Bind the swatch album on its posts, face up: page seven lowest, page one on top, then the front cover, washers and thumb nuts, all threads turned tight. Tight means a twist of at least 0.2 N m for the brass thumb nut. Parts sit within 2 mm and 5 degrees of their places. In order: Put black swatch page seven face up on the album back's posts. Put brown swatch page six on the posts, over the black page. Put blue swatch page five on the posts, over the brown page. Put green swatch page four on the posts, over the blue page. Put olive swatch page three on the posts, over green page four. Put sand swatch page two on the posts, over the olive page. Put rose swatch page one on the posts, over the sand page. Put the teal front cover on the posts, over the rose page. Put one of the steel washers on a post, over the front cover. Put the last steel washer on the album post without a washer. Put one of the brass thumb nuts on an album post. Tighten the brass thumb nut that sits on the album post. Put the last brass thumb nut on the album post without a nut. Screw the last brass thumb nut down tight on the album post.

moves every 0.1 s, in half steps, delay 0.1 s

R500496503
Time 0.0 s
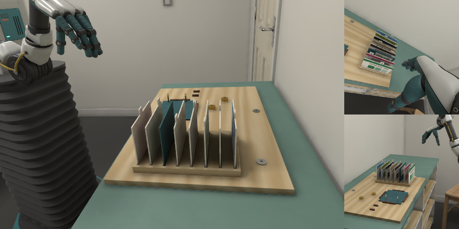C526 R441523393500600500590500457096t515488623i521606624m504606625r487607622l472604602e385538434

hold
Ri501500500r500489501l500498501
Ri502500500m501500500r500458494l502476507
Rm502500500r502437467l506446496
Rm502500500r503451448l507440467
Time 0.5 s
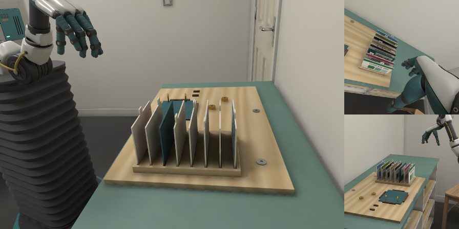C526 R441523393500600500590500457096t515488623i523605624m505606625r488560612l474574609e385537434

Ri501500500l505464455
Rl501491466
Rl500501485
Rt500501500i500499500m500499500r500501495
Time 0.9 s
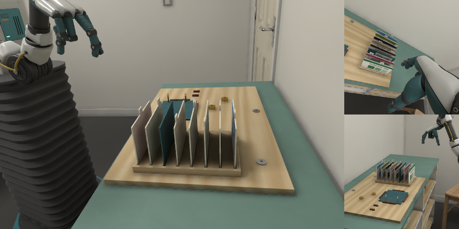C526 R441523393500600500590500457096t515488623i524605624m506606625r490539570l479538562e385537434

R498496504t500512501i500485501m500488500
R498494504i500485501
Rt500514501i500488500m500488500
Rt500512500i500489500m500488500
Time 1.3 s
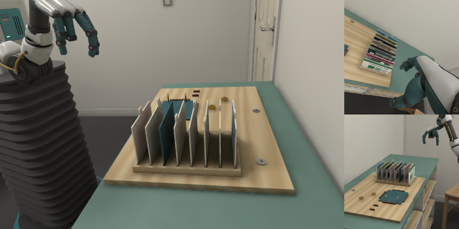C526 R441523393500600500590500457079t515499624i524591625m506595625r490540566l479539560e385537434

Rt500513500i500488500m500488500
Rt500513500i500488500m500488500
Rt500511500i500488500m500488500
Rt500510500i500488500m500488500
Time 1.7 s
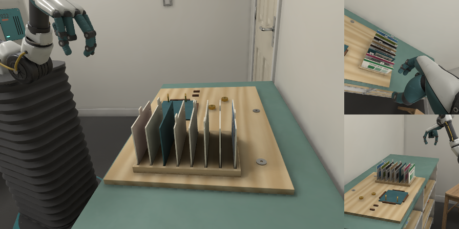C526 R441523393500600500590500457048t515515625i524576625m506580625r490540566l479539560e385537434

Rt500509500i500488500m500488500
R498494504t500510500i500494500m500488500
Rt500510500i500494500m500494500
R500494506t500504500m500494500
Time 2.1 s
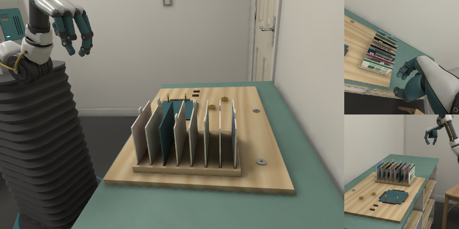C526 R441523393500600500590500457022t515527625i524564626m506564626r490540566l479539560e385537434

Rt500504500
Rt500503499i500497499m500497499l500501499
Rt500503500i500499500m500499500
B500497502
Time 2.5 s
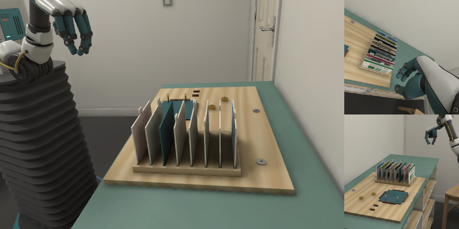C526 R441523394500600500590500457012t515532624i524560625m506560625r490540566l478539560e385537434

B500492507
B500486513
B500480519
B500474524
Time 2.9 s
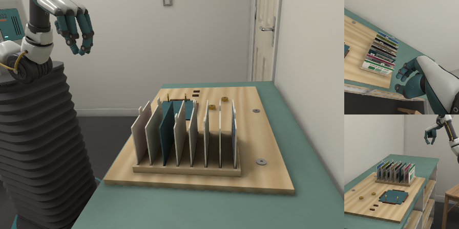C526 R442522394500600500591500459012t515533625i524560626m506560626r490540566l478539559e385537432

B500468529
B500463534
B501458539
B501455542
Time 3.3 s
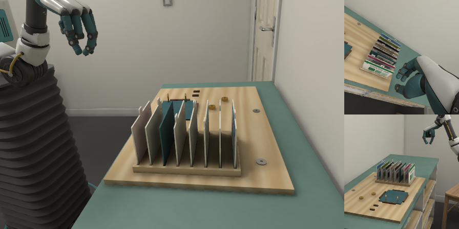C526 R446522391500600500595500469012t515533625i524560626m506560626r490540566l478539559e385537423

B502450546
B502447549
B502444552
B501443553
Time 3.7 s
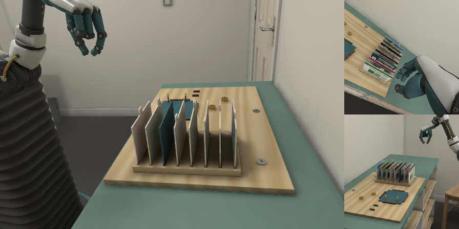C526 R451523388500600500598500481012t515533625i524560626m506560626r490540566l478539559e386537414

B502441554
B502439556
B502440556
B502440556
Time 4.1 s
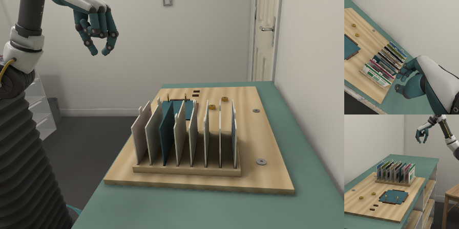C526 R457523386500600500600500498012t515533625i524560626m506560626r490540566l478539559e389537401

B502440556
R499496501 B502442553
B502444551
B502448548
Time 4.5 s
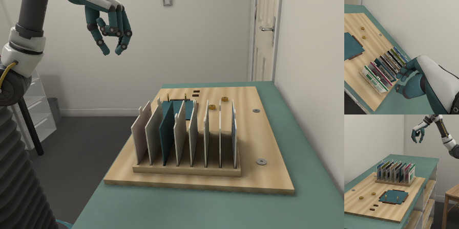C526 R465523384500600500599500516012t515533625i524560626m506560626r490540566l478539559e396537386

B501451546
B501454543
B501459539
B501464534
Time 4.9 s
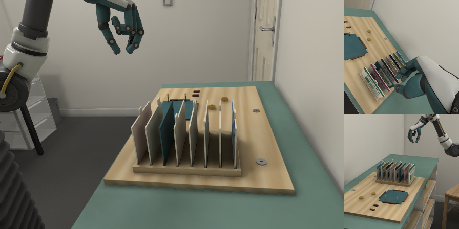C526 R470522385500600500596500527012t515533625i524560626m506560626r490540566l478539559e401537379

B500468529
B500474524
B500480518
B500487512
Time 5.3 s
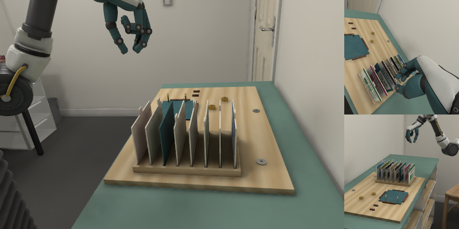C526 R474523385500600500594500535012t515533625i524560626m506560626r490540566l478539559e406537373

B500493507
hold
hold
hold
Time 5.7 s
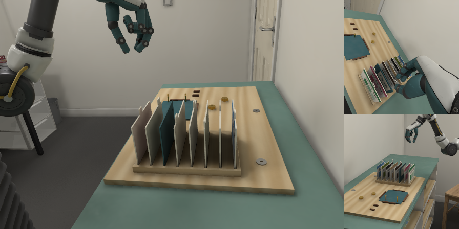C526 R475522386500600500593500537012t515533625i524560626m506560626r490540566l478539559e407537372

hold
hold
hold
hold
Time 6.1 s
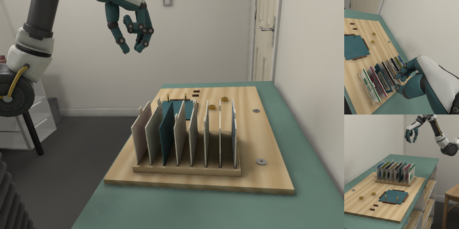C526 R475523385500600500593500537012t515533625i524560626m506560626r490540566l478539559e407537372

hold
hold
R499500499
R505506490501504499500
R514516479506508497500
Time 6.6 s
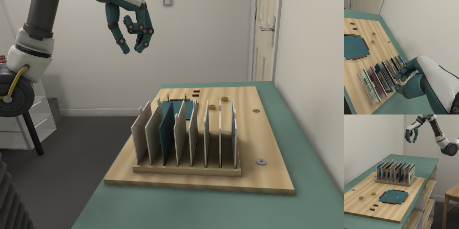C526 R475523385500600500593500536012t515533625i524560626m506560626r490540566l478539559e407537372

R523526469509512495500
R529538457510516493500
R532544446512518492500
R534550437515520489500
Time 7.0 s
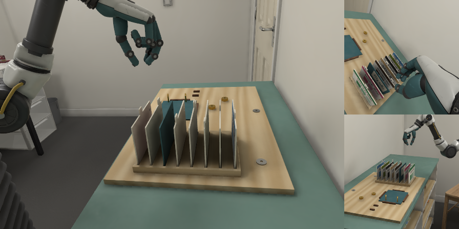C526 R482531376504600508597494525012t515533625i524560626m506560626r490540566l478539559e407545360

R533552429516522488500
R529552425519522488500
R522546423520520487500
R515542424519516485500
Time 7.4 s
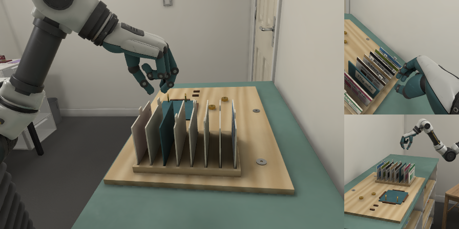C526 R488541363513598518598485511012t515533625i524560626m506560626r490540566l478539559e405554345

R505536428520514487500
R497530435522512488500
R490522444520508490500
R484516455520504492500
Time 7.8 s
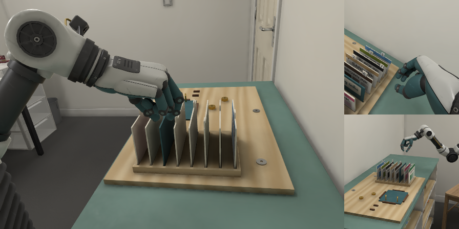C526 R490549349524592530597475498012t515533625i524560626m506560626r490540566l478539559e396561320

R479510468520502495500
R477508478519500497500
R474506486518498499500
R473504492517496501500
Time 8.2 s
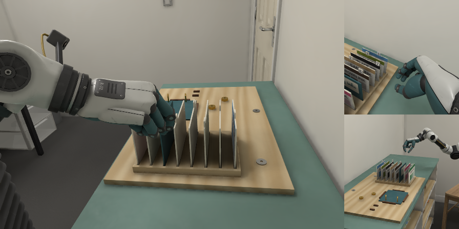C526 R486552342527587542596473494012t515533625i524560626m506560626r490540566l478539559e387560299

R476502497513496502500
R480500502511496503500
R484498503508498503500
R489498502504498502500
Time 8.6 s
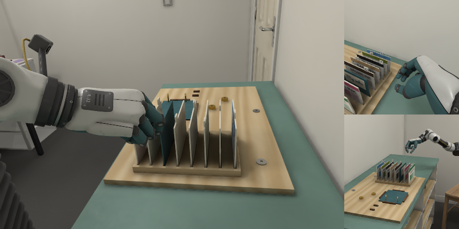C526 R481552342524582552597476494012t515533625i524560626m506560626r490540566l478539559e381555285

hold
hold
hold
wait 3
R500496503
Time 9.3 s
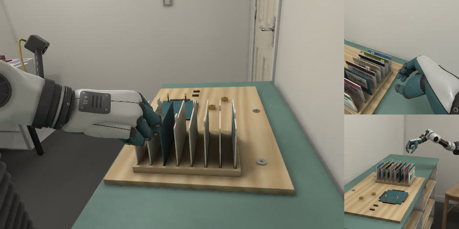C526 R481552342523582552597476494012t515533625i524560626m506560626r490540566l478539559e381554284

hold
hold
hold
R499502501
R499514501e499510493
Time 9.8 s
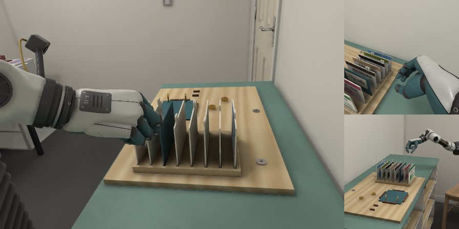C526 R481552342523582552597476494012t515533625i524560626m506560626r490540566l478539559e381554285

R499532501e501524489
R499550501e499538487
R500552503e498538486
R499544501500500500500e499534484
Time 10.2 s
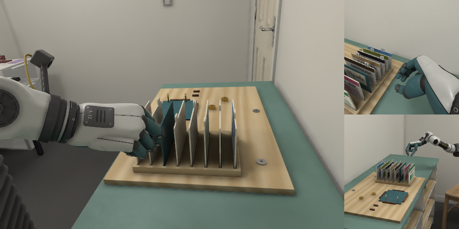C526 R481560342523582552597476494012t515533625i524560626m506560626r490540566l478539559e380560284

R497536503e502528482
R497534503e504524480
R497526503e507518475
Re507504472
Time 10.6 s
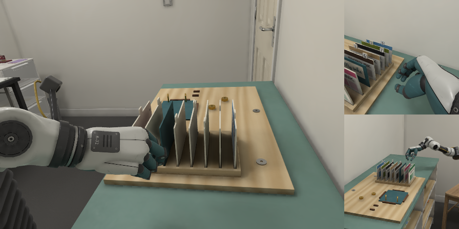C526 R481569342523582552597476494012t515533625i524560626m506560626r490540566l478539559e381567281

hold
hold
hold
hold
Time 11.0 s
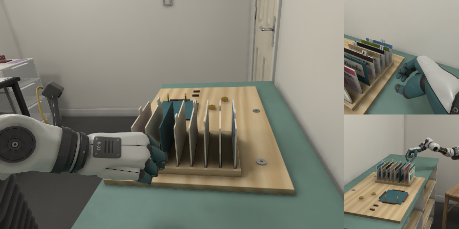C526 R481570342523582552597476494012t515533625i524560626m506560626r490540566l478539559e382568278

R504504504506498500500
R510508508511496503500
R516512512521494508500
R525516515528492510500
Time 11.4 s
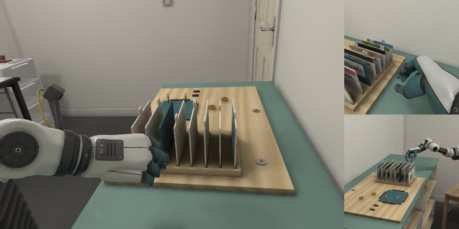C526 R482572343522580556597477495012t515533625i524560626m506560626r490540566l478539559e382568279

R529516520533492510500
R530514521536494510500
R530510518536494507500
R530504518538496506500
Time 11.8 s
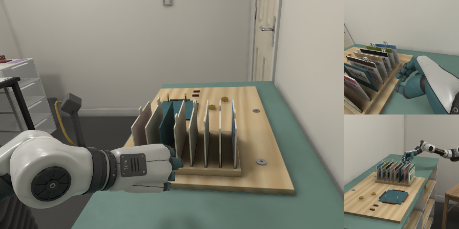C526 R488575347513567573599486496012t515533625i524560626m506560626r490540566l478539559e385571284

R530498516538498506500
R530496516538500506500
R533494513538502503500
R532492511540506502500
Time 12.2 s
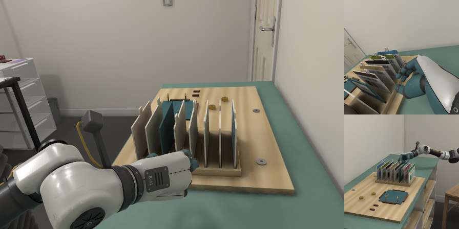C526 R496574352508541591600492495012t515533625i524560626m506560626r490540566l478539559e390573291

R531490507537508502500
R532488506537508502500
R534488507535508503500
R531494510532508503500
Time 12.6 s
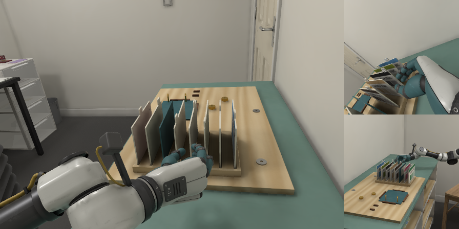C526 R502572353512518598599496489012t515533625i524560626m506560626r490540566l478539559e392574294

R524500524523508501500
R517506533514506501500
R508506533
R504504526
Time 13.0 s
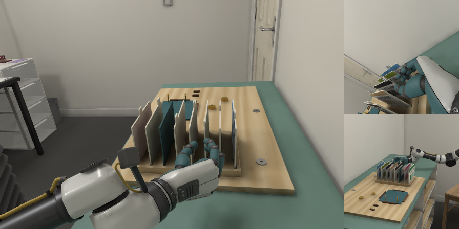C526 R509573358516500599599500484012t515533625i524560626m506560626r490540566l478539559e396577304

R499502514500500500500
hold
hold
hold
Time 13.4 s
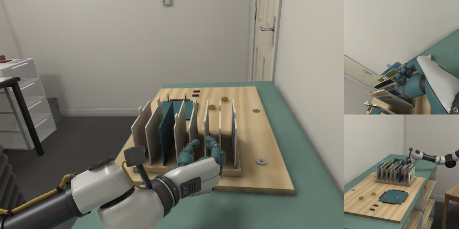C526 R509574361516500599599500484012t515533625i524560626m506560626r490540566l478539559e396578306

hold
hold
hold
R496494501
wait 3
R501498510
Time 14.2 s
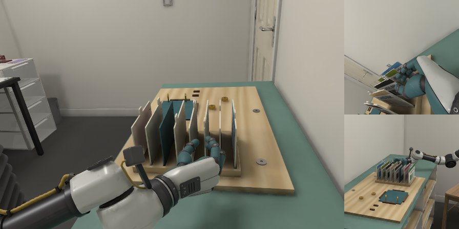C526 R509573361516500599599500484012t515533625i524560626m506560626r490540566l478539559e396578305

R503498519
R504496529
R504496531
R501496528
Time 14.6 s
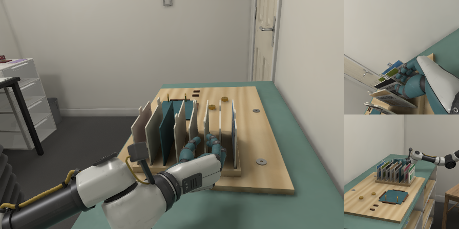C526 R510574365516500599599500484012t515533625i524560626m506560626r490540566l478539559e398579310

R500496521
hold
hold
R496496501
